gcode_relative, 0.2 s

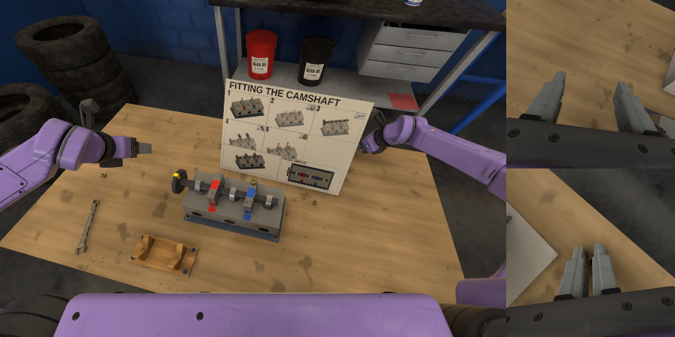R 621 -376 18, 42 33 -85, 62 -78 0, 12. L 481 330 176, 62 0 -79, 0 -100 0, 61. Base. Head 0 56. Camera 121 0 610, 56 0 -83, 0 -100 0

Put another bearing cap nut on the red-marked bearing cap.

T1 G91 G1 X-7.2 Y-1.6 Z12.6 A0.0 B0.0 C0.8 S0.0
